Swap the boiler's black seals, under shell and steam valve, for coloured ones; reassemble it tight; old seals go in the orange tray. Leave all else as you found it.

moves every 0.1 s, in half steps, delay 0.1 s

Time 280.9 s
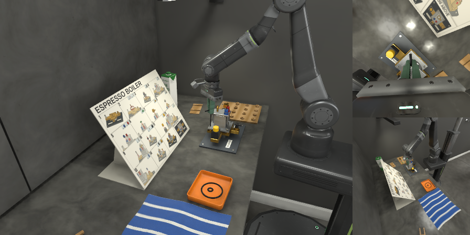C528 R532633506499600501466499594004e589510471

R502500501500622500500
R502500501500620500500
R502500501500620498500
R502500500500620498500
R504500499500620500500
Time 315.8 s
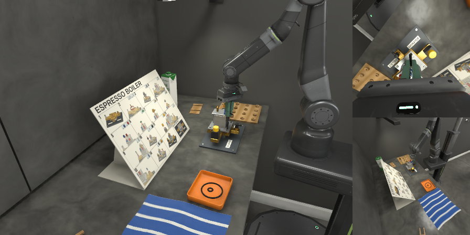C528 R552633498499600499407499463004e604505466

R500500500500610500500
R500500500500610500500
R500500500500610500500
R500500502500610500500
R500500502500608500500
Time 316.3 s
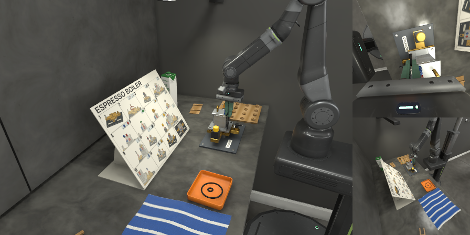C528 R552633498499600500419499559004e604505466

R500500502500608500500
R500500502500610500500
R500500502500610500500
R502500501502610500500
R502500501502610500500
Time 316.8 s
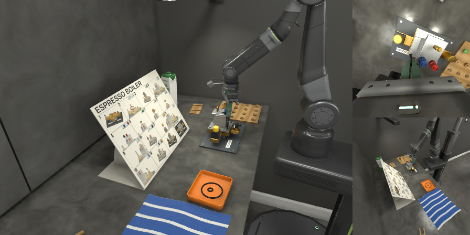C528 R551633498500600500507500600004e603505466

R502500501502610500500
R502500501500602500500
R502494501500564500500
R502488501500516500500
R502488500502460500500
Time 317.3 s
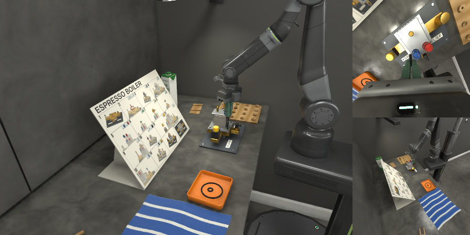C528 R551633498500600501581499559004e603505466

R500494500502416500500
R500498498500394500500
R500500500500390500500
R502500500500390500500
R502498500500392500500
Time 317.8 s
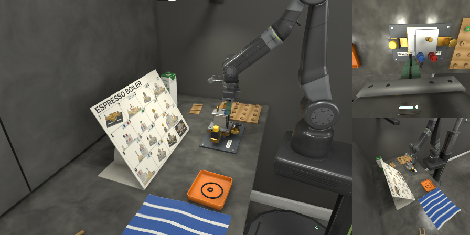C528 R551632498500600501524499597004e605504465

R501498498500392500500
R501500498500390500500
R501500498500390500500
R502500500500390500500
R502498500500390500500
